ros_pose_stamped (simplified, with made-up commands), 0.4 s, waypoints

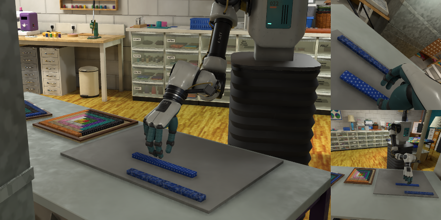R 567 -339 897, 2 -1 -100, 85 -52 2, 27, tips 15 26 125, 24 68 126, 6 68 126, -10 40 66, -22 39 59. Base. Camera 1633 -178 1316, -95 -14 -27, -15 99 0
pose: {position: {x: 0.5671, y: -0.3388, z: 0.8966}, orientation: {x: 0.873, y: 0.487, z: 0.005, w: 0.009}}
gripper: {position: 0.0270}
thumb: {thumb_x: 0.0149, thumb_y: 0.0258, thumb_z: 0.1249}
index: {index_x: 0.0240, index_y: 0.0678, index_z: 0.1258}
middle: {middle_x: 0.0060, middle_y: 0.0679, middle_z: 0.1257}
ring: {ring_x: -0.0096, ring_y: 0.0403, ring_z: 0.0657}
little: {little_x: -0.0216, little_y: 0.0387, little_z: 0.0593}
base: {forward: 0.0000, left: 0.0000, turn_left: 0.000}

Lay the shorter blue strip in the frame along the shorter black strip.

pose: {position: {x: 0.5653, y: -0.3406, z: 0.8668}, orientation: {x: 0.873, y: 0.487, z: 0.006, w: 0.009}}
gripper: {position: 0.0269}
thumb: {thumb_x: 0.0151, thumb_y: 0.0260, thumb_z: 0.1249}
index: {index_x: 0.0241, index_y: 0.0682, index_z: 0.1260}
middle: {middle_x: 0.0059, middle_y: 0.0684, middle_z: 0.1258}
little: {little_x: -0.0214, little_y: 0.0387, little_z: 0.0594}
